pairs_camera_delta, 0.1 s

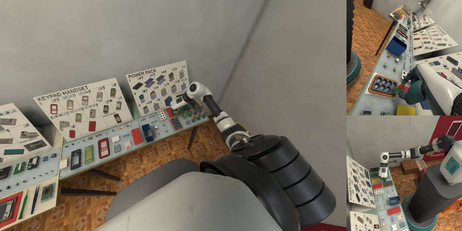R 19 -13 771, -4 54 84, -99 11 -12, 5, tips 15 33 124, 16 62 125, 7 45 63, -10 42 56, -22 42 51. Base. Head -29 54. Camera 1506, 0 -57 -82

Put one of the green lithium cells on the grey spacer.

position x=-1 y=+0 z=+3 rotation rx=-1.6 ry=+0.5 rz=-0.4 grip=-5 thumb thumb_x=+1 thumb_y=+8 thumb_z=-2 index index_x=+1 index_y=-8 index_z=-3 middle middle_x=+0 middle_y=+0 middle_z=+0 ring ring_x=+0 ring_y=+0 ring_z=+0 little little_x=+0 little_y=+0 little_z=+0 | base forward=+0 left=+0 turn_left=+0.0 | head pan=+0.2 tilt=+0.0
